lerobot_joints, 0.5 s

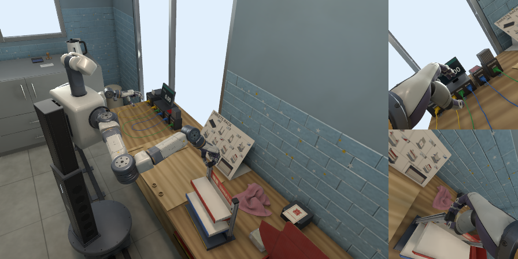R joints 96 115 -83 105 72 -67 11, 336 -686 310, -6 -20 -98, 91 -40 3, 21, tips 14 29 124, 23 65 126, 7 65 126, -11 43 56, -22 42 51. L joints 8 43 -9 112 54 -34 -4, 588 240 191, 53 -31 -79, -73 32 -61, 70, tips 15 -5 125, 24 -89 126, 7 -89 125, -10 -40 66, -22 -39 60. Torso joints 742. Base. Camera -469 -1230 1176, 63 52 -57, 67 -74 6
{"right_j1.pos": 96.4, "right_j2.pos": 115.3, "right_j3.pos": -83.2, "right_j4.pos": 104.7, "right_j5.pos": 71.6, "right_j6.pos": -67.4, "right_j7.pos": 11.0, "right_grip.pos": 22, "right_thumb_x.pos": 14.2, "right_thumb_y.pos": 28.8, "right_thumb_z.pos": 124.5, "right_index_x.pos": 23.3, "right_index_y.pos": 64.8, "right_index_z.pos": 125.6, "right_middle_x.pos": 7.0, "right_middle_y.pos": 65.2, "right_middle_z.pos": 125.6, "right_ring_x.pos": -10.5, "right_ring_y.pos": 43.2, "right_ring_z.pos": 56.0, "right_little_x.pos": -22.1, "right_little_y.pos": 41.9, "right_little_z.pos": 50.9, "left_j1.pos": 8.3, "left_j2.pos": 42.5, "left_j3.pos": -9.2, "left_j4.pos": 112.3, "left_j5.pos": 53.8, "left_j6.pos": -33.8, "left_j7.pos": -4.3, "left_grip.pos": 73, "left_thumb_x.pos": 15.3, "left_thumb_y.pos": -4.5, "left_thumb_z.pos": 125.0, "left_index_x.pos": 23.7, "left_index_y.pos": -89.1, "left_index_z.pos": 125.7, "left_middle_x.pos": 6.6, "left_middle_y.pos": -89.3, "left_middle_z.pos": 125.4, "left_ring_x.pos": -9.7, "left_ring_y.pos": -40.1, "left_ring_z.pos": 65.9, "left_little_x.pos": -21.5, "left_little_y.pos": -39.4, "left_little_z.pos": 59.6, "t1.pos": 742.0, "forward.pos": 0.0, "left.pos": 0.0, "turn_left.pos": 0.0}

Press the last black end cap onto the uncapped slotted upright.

{"right_j1.pos": 96.0, "right_j2.pos": 115.6, "right_j3.pos": -84.5, "right_j4.pos": 104.8, "right_j5.pos": 71.3, "right_j6.pos": -65.9, "right_j7.pos": 11.3, "right_grip.pos": 6, "right_thumb_x.pos": 15.4, "right_thumb_y.pos": 42.8, "right_thumb_z.pos": 120.5, "right_index_x.pos": 22.3, "right_index_y.pos": 57.6, "right_index_z.pos": 123.6, "right_middle_x.pos": 6.6, "right_middle_y.pos": 58.9, "right_middle_z.pos": 123.3, "right_ring_x.pos": -10.7, "right_ring_y.pos": 43.5, "right_ring_z.pos": 55.9, "right_little_x.pos": -21.5, "right_little_y.pos": 41.3, "right_little_z.pos": 51.0, "left_j1.pos": 8.4, "left_j2.pos": 42.5, "left_j3.pos": -9.2, "left_j4.pos": 112.3, "left_j5.pos": 53.8, "left_j6.pos": -33.8, "left_j7.pos": -4.3, "left_grip.pos": 72, "left_thumb_x.pos": 15.2, "left_thumb_y.pos": -4.1, "left_thumb_z.pos": 124.5, "left_index_x.pos": 23.6, "left_index_y.pos": -88.9, "left_index_z.pos": 125.6, "left_middle_x.pos": 6.6, "left_middle_y.pos": -89.0, "left_middle_z.pos": 125.4, "left_ring_x.pos": -9.7, "left_ring_y.pos": -40.1, "left_ring_z.pos": 66.2, "left_little_x.pos": -21.3, "left_little_y.pos": -38.9, "left_little_z.pos": 59.6, "t1.pos": 741.9, "forward.pos": -0.1, "left.pos": -0.1, "turn_left.pos": 0.0}
